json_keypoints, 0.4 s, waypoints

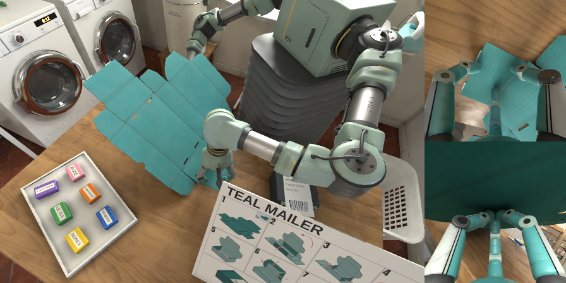R 453 -41 925, 6 90 43, 99 -10 9, 5, tips 0 -10 146, 9 5 147, -9 5 146. L 495 247 838, 0 0 -100, 98 21 0, 55, tips 0 35 147, 31 -17 147, -31 -18 147. Base. Camera 653 531 1466, -26 -53 -81, -92 38 5
{"right": {"points": [446.3, -149.8, 873.9, 440.8, -40.2, 924.0, 465.4, -42.8, 926.2], "thumb": [0.0, -10.3, 146.3], "index": [9.2, 5.3, 146.6], "middle": [-9.0, 5.3, 146.3]}, "left": {"points": [495.4, 246.7, 957.7, 531.9, 254.6, 837.7, 458.9, 239.1, 837.7], "thumb": [0.0, 35.5, 146.6], "index": [30.5, -17.3, 146.7], "middle": [-30.7, -17.6, 146.6]}, "base": [0.0, 0.0, 0.000]}

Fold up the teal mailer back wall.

{"right": {"points": [447.7, -147.8, 872.3, 441.2, -38.0, 922.2, 467.2, -40.7, 924.5], "thumb": [0.0, -11.7, 147.0], "index": [9.5, 5.4, 146.7], "middle": [-9.6, 5.3, 146.5]}, "left": {"points": [494.4, 246.6, 950.2, 532.9, 254.9, 830.3, 456.7, 238.6, 830.1], "thumb": [0.0, 36.4, 146.9], "index": [31.5, -18.4, 147.9], "middle": [-34.7, -18.7, 147.9]}, "base": [0.0, 0.2, 0.000]}
